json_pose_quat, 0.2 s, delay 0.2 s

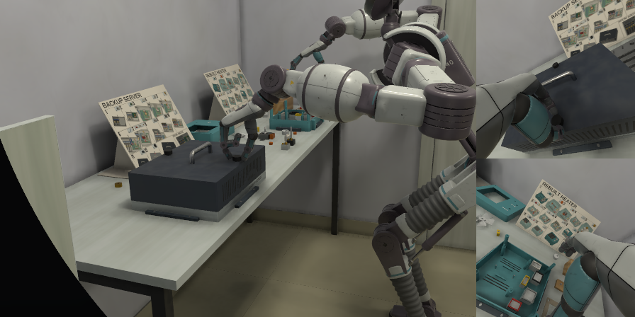R 581 -464 1014, 0 0 -100, 100 0 0, 119, tips 21 -28 143, 30 144 145, 6 145 145. L 520 599 918, 5 1 -100, -97 -25 -5, 12, tips 21 -37 152, 24 -82 154, 9 -55 88. Base. Camera -35 1877 1325, 38 -88 -29, -92 -39 -4
{"right": {"position": [0.581, -0.464, 1.014], "rotation": [0.001, 0.707, 0.707, -0.001], "gripper": 0.119, "thumb": [0.021, -0.028, 0.143], "index": [0.030, 0.144, 0.145], "middle": [0.006, 0.145, 0.145]}, "left": {"position": [0.520, 0.599, 0.918], "rotation": [0.020, -0.791, 0.612, -0.017], "gripper": 0.012, "thumb": [0.021, -0.037, 0.152], "index": [0.024, -0.082, 0.154], "middle": [0.009, -0.055, 0.088]}, "base": [0.000, 0.000, 0.000]}

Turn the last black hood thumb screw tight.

{"right": {"thumb": [0.022, -0.028, 0.143], "middle": [0.006, 0.144, 0.146]}, "left": {"gripper": 0.000, "thumb": [0.017, -0.048, 0.151], "index": [0.029, -0.071, 0.153], "middle": [0.009, -0.055, 0.087]}}
